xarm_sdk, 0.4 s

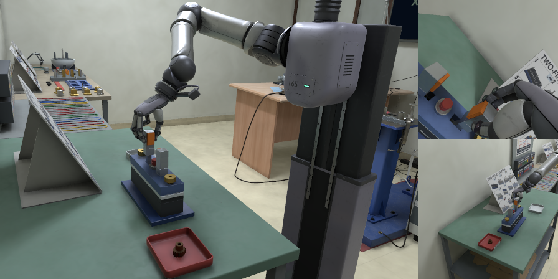R 472 -199 160, 2 3 -100, 98 -19 2, 17, tips 12 23 104, 21 52 106, 5 52 105, -8 36 47. Base. Camera 886 547 436, -61 -73 -31, -78 63 5
arm.set_servo_cartesian([472.4, -198.7, 160.2, 179.1, -1.7, 79.2])
arm.set_gripper_position(177)
arm.move_thumb(12.1, 22.6, 104.4)
arm.move_index(20.7, 51.6, 105.8)
arm.move_middle(5.0, 52.4, 105.3)
arm.move_ring(-8.2, 35.8, 47.2)
base.move(0.0, 0.0, 0.0)

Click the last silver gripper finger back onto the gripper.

arm.set_servo_cartesian([472.4, -198.8, 153.4, 179.0, -1.7, 79.3])
arm.set_gripper_position(23)
arm.move_thumb(14.2, 41.1, 98.7)
arm.move_index(18.3, 41.4, 101.9)
arm.move_middle(4.6, 45.3, 102.3)
arm.move_ring(-8.2, 35.4, 47.1)
